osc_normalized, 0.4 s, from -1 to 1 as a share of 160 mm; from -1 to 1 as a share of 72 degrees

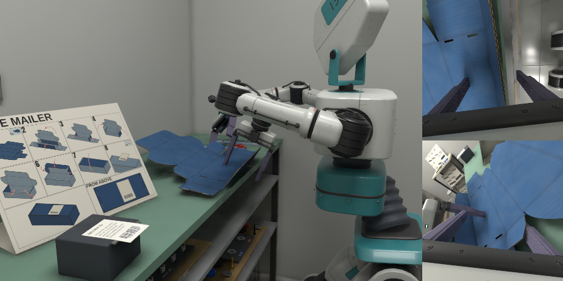R 524 -155 931, -13 82 -56, 68 -34 -65, 128. L 410 -70 860, 37 0 -93, -93 -2 -37, 118. Base. Camera 20 1237 1249, 35 -91 -20, -93 -36 -1

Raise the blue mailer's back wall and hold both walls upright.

[-0.172, -0.065, 0.104, 0.057, -0.155, 0.176, -1.00, 0.001, -0.001, -0.036, 0.000, 0.000, 0.000, -0.82, 0.000, 0.000, 0.000]
